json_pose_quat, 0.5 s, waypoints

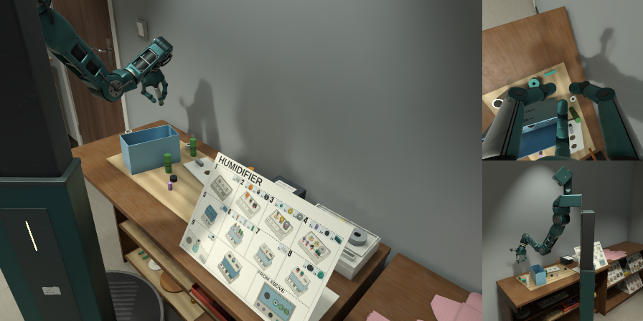R 512 -231 205, 27 -14 -95, -14 -98 11, 26, tips 0 -21 152, 18 11 152, -18 11 152. Base. Camera -850 -461 752, 85 -8 -52, -6 -100 5
{"arm": {"position": [0.512, -0.231, 0.205], "rotation": [0.064, 0.986, -0.061, 0.142], "gripper": 0.026, "thumb": [0.000, -0.021, 0.152], "index": [0.018, 0.011, 0.152], "middle": [-0.018, 0.011, 0.152]}, "base": [0.000, 0.000, 0.000]}

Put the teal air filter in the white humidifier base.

{"arm": {"position": [0.513, -0.229, 0.205], "rotation": [0.065, 0.986, -0.061, 0.142], "index": [0.019, 0.011, 0.152], "middle": [-0.019, 0.011, 0.152]}, "base": [0.000, 0.000, -0.063]}
